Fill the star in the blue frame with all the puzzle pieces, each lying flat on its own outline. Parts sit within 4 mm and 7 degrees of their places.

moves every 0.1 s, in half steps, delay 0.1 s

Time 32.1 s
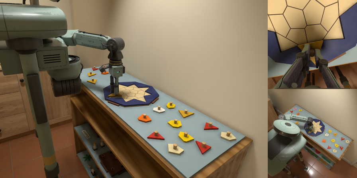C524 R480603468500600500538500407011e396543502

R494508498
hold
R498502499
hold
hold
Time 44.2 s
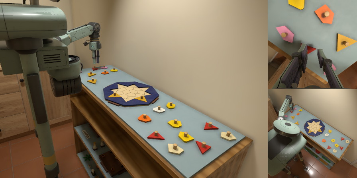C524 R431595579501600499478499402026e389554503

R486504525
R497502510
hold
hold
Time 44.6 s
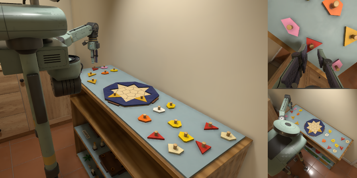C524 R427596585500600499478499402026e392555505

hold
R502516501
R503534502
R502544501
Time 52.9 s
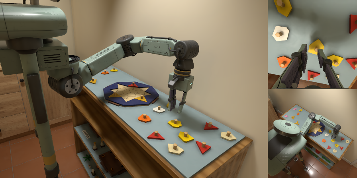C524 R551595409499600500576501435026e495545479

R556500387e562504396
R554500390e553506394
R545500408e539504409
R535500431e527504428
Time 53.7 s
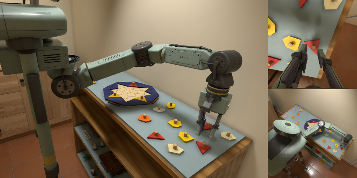C524 R567595374500600500576500435026e513547445

hold
R502516501
R501534498
R500546500
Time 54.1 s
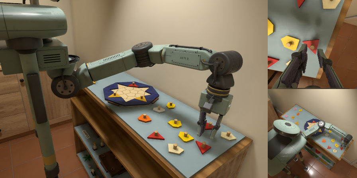C524 R568596373500600500576500435026e513547445

R500544500
R500534500e502510504
R500522500500500500474
R500510500
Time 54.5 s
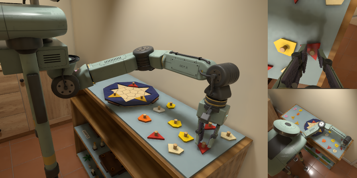C524 R568604373500600500576500435026e514551446

hold
R500502500
hold
hold
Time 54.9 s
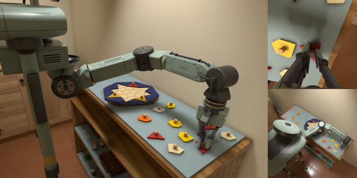C524 R568607373500600500576500435011e514552446

hold
hold
R500486500
R499470502
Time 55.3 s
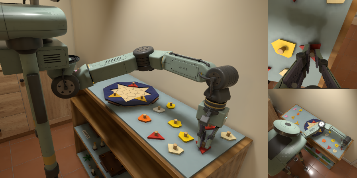C524 R568607373500600500576500435011e514552446

R494458511
R489454524500502500500
R481460548500504500500e479476544
R470470573500504500500e469480570
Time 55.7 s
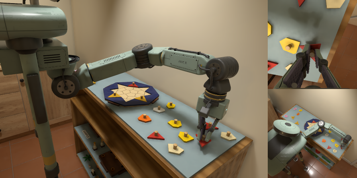C524 R567600375500600500576500435011e513549448

R460484598499504502500e457486593
R454496613500506503500e447492603
R449500622500506503500e437498608
R448500621500506503500e431504603
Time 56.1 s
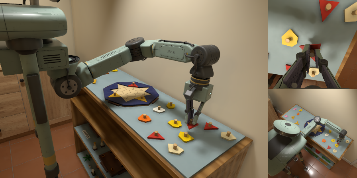C524 R559595395501600500573499432011e504545467

R447502623500508503500e423508597
R447502623502508501500e418510591
R449500622502506501500e414512583
R448500624500506503500e409516576
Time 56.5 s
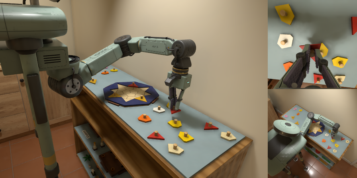C524 R548595421501600500570499428011e488546488

R448502624500506503500e405518568
R449502622502506501500e404520560
R448500624502508501500e402522553
R449500620500508503500e406524544
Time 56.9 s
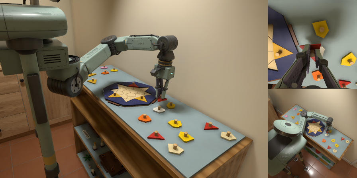C524 R537595448501600500566499425011e467550504

R455500609500506500500e413514532
R461502594500504500500e418490518
R471504571502504501500e438482508
R480508550e461494505
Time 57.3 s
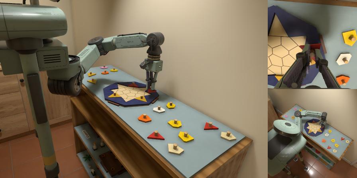C524 R527595471501600499563499422011e448553511

R487518530
R493528515
R498532506
R499528502
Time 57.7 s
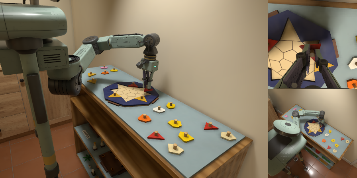C524 R524598478500600500562500422011e442553512

R500516500
hold
hold
hold
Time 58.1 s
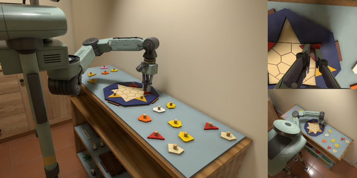C524 R524602478500600500562500422011e441556513

R500500500
R500502500500502500500
R499504502
R498508499
R501510498
R506510499
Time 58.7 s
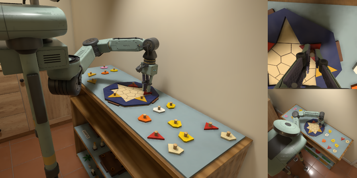C524 R524603478500600500561500421011e441556513

R507508500
hold
R503504500
hold
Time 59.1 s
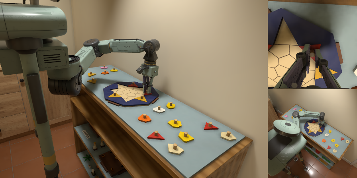C524 R524605478500600500561500421010e442557513

hold
R502502501500500500511
hold
hold
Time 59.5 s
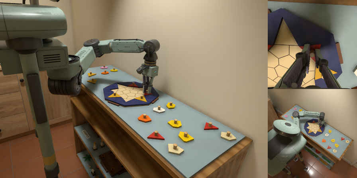C524 R525605478500600500561500421014e442557513

hold
R498494499
R500480500
R497466500e495480496
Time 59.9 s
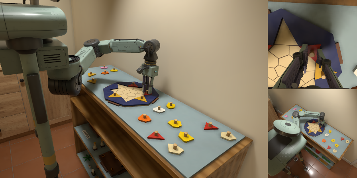C524 R525604478500600500561500421022e442557513

R489458504500502500500e485476496
R473460512500504500504
R455470523500508500500
R435482533500512500500e425494503
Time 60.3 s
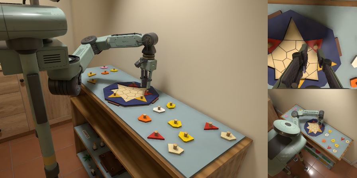C524 R521596480500600500560500420025e439553512

R412494543500516500500e395486496
R397498550500520500500e379496491
R394500550499520502500e378498482
R396500551499520502500e381496472
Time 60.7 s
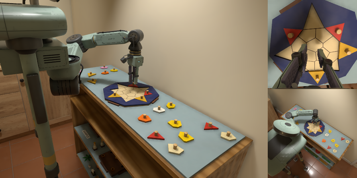C524 R502595489501600500549500413026e419552512

R394500550499520502500e383504466
R393500551499520502500e387498454
R396500551500520503500e394504452
R393500552502520501500e399498441
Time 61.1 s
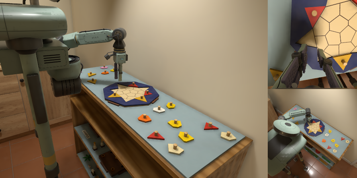C524 R479595500501600500536499407026e393552504

R393500551500520500500e407500437
R393500552499520502500e415490430
R396500551499520502500e425498433
R401500548502518501500e438490433
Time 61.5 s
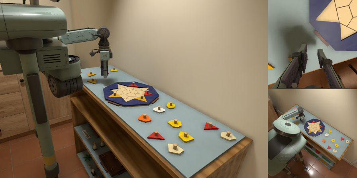C524 R456595511501600499522499402026e372552491

R417500540502516501500e452490444
R436500531502514501500e469498461
R461504521e483508482
R477506513502504501500
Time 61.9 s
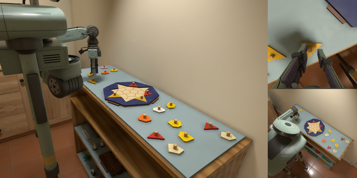C524 R440595519501600500511500401026e362552479

R488502506
hold
R500500500499500502500
hold
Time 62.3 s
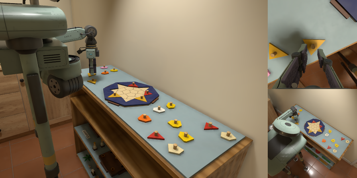C524 R438595520500600500510500400026e360553478

hold
R501516498500502500500
R501534496500506500500
R501544496
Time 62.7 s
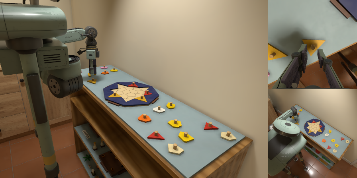C524 R438598520500600500508500400026e360554478

R500542497501502498500e492520497
R500534500501502498500e495512496
R500522500500502500474
R500510500
